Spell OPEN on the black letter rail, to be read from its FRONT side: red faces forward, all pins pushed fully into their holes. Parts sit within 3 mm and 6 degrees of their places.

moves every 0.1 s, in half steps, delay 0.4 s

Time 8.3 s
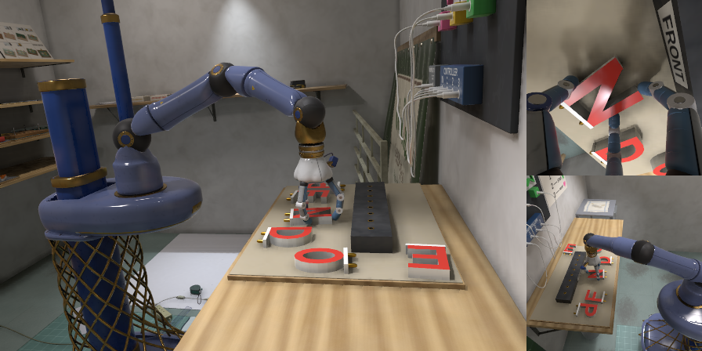C514 R523588488500600500531500405077t500436647i540523647m475514647e471504547

Rt500501502i493496499m507493497
hold
hold
R498484500
R500466498500498498500
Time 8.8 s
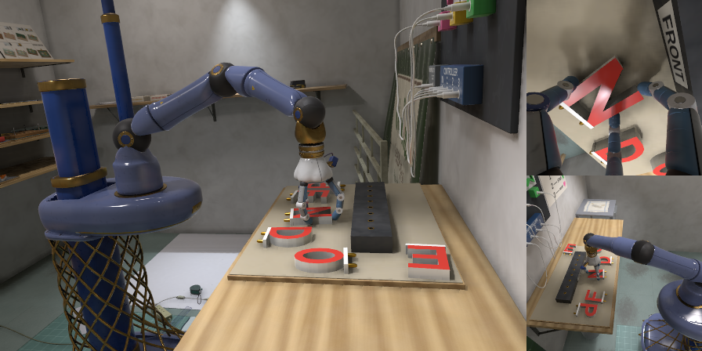C514 R523588488500600500531500405075t500436646i540522646m477513647e471504547

R503448494499488490500
R506442485499476482500
R507448475500462470500
R509462466501454462500
R513468462504452455500e459456451
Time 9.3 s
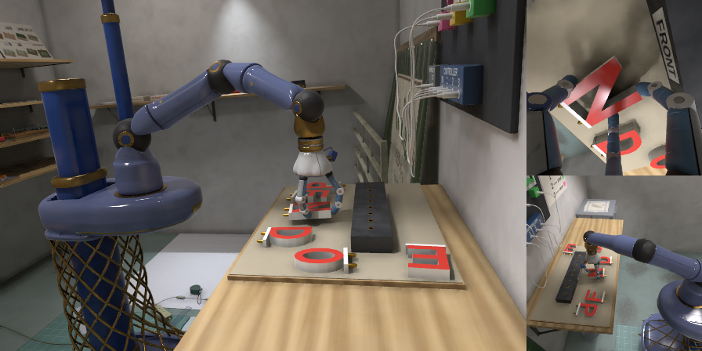C514 R523583488501600500533499406075t500434647i539521646m476512647e470502547

R516468457509456450500e458470433
R516468453515462445500e458484415
R517466449520472443500
R521468445524486438500
R523474444528498438500
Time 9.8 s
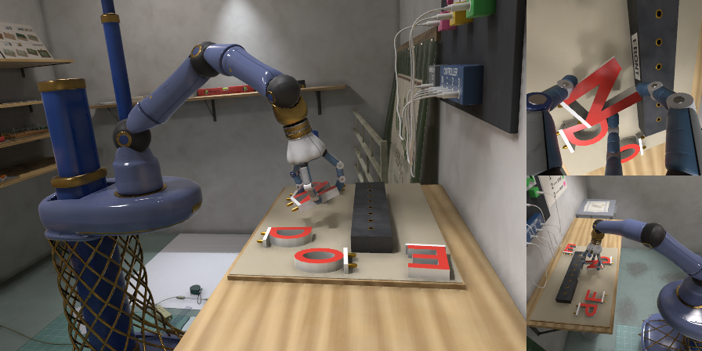C514 R527571479535593509564483425075t500434647i538521646m476512647e459488537

R521480447526514438500
R519484451524526440500
R516490457521536445500
R515496462517544449500e487506480
R515498466513550452500
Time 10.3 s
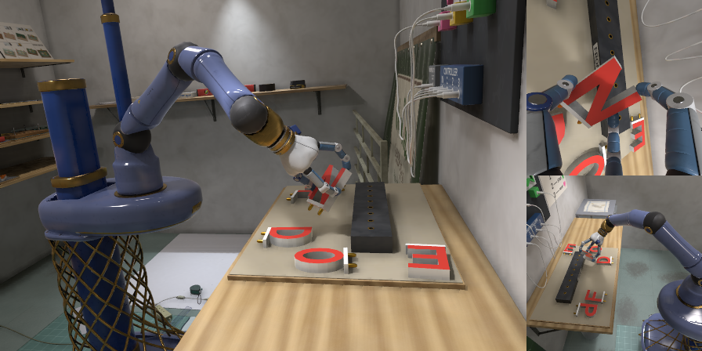C514 R534562466576559528556463426075t500434647i538521646m477512647e450491514

R516502469508552454500
R520508473504552459500
R525514474502548467500
R528518484501532480500
R525516492
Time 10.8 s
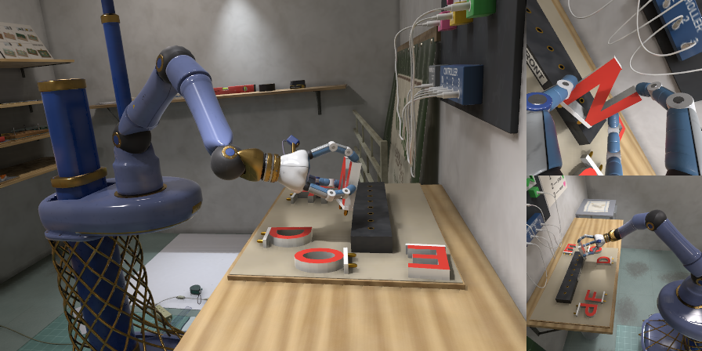C514 R539558456599516498505458410075t500434647i538521646m477512647e446493508

R518512496
R510508497
hold
hold
hold
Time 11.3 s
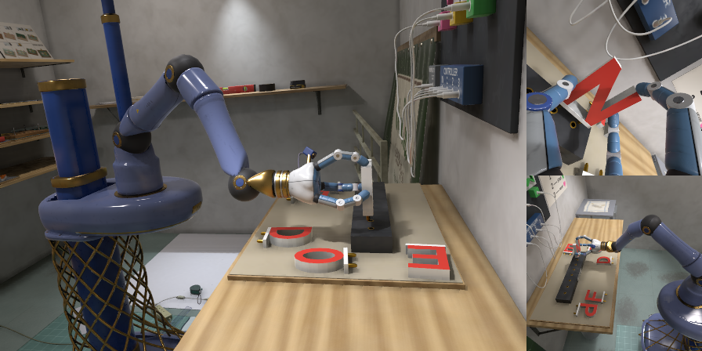C514 R545561451597501476478459411075t500434647i538521646m477512646e451499508

R500508502498498500500
R500516502496496503500
R500520500496496503500
R500518500
R500516500
R500512500
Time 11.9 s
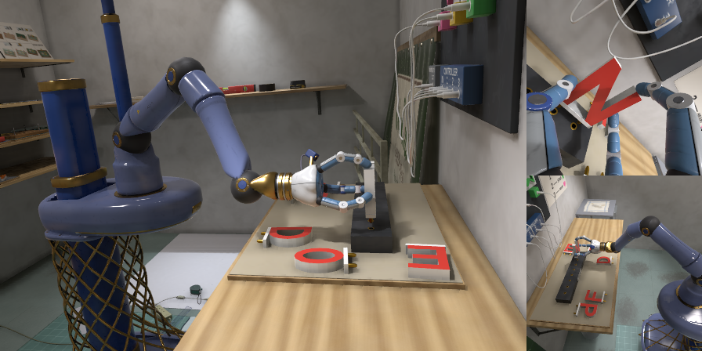C514 R545562451597501477479458411075t500434647i538521646m477512646e452500508

hold
hold
hold
R500508500
R500516500
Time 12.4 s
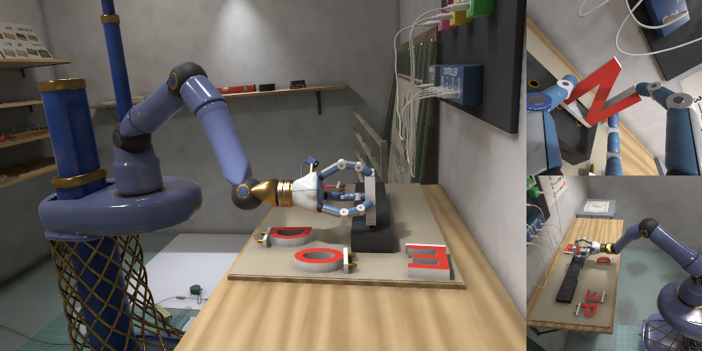C514 R546565451598501478481457412075t500434647i538521646m477512646e453503507

R500518500
R498516500
R498510500
hold
R500506500
hold
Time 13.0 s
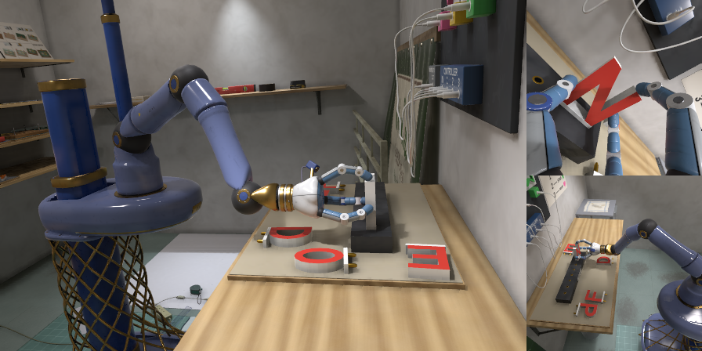C514 R546568451598501478481457412075t500434647i538521646m477512646e453504506

Rt500493500i509505500m492504500
Ri515509500m491505500
Rt500492499i516509499m491504499
Rt500492499i508505499m494504500
Rt500493499i498500500m499501500
Ri495497501m501500501
Rt500499500i495497501m502499501
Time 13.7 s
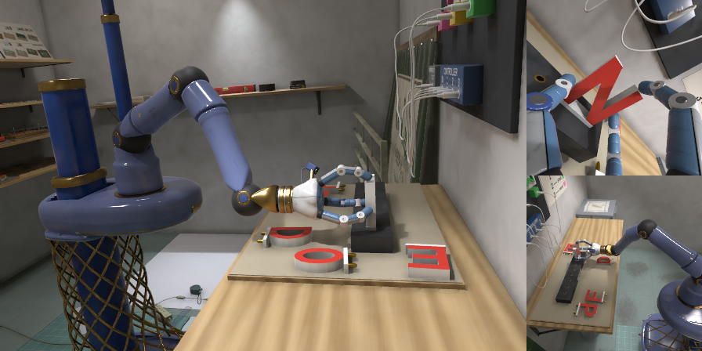C514 R545569451598501478481457412090t500428647i548527647m471516646e453505506

Rt500501500
hold
Ri499500500
hold
hold
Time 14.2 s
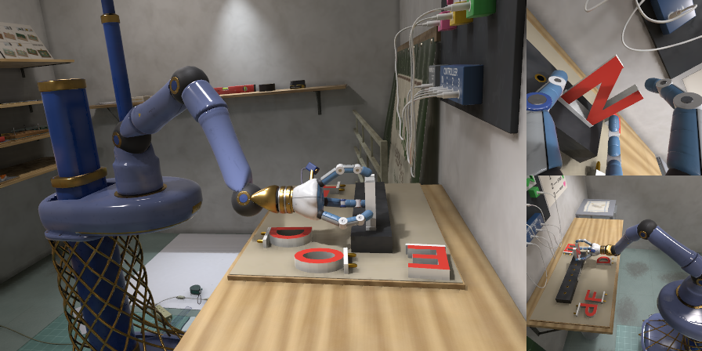C514 R545569451598501478481457412097t500421646i548527647m470517647e453505506

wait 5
R482500504
R465494507
R455466508501500504500
R457438510501498510500
R469414508504498514500
R481402507504500516500
R488408504504500514500
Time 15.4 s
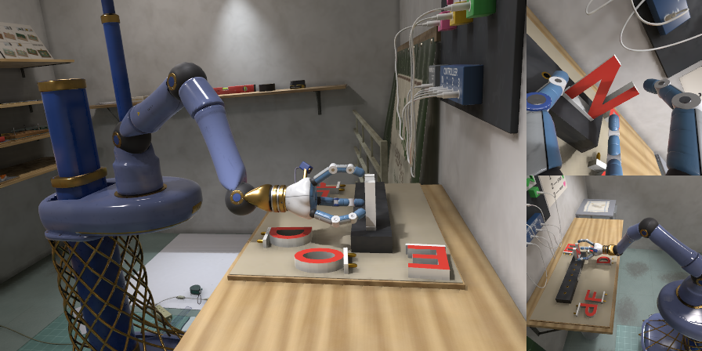C514 R539566452597503478481457412096t500422646i547527647m470517647e451500507

R490424503502500512500
R494458499501500508500
R498484500
hold
R500502500
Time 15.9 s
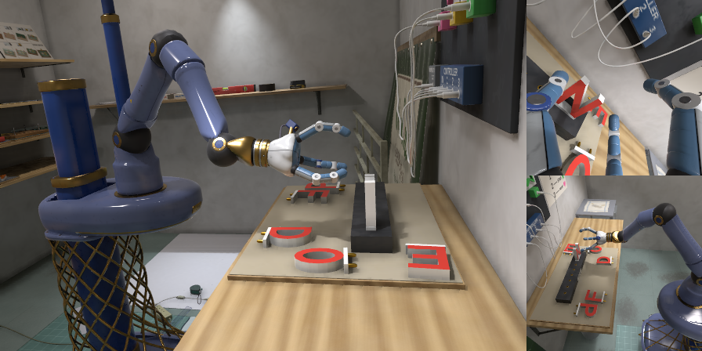C514 R534544454596515478486458410096t500422646i547527647m470517647e440480517

hold
B502496500
B507488500
B512478500
B516470500
B520462500
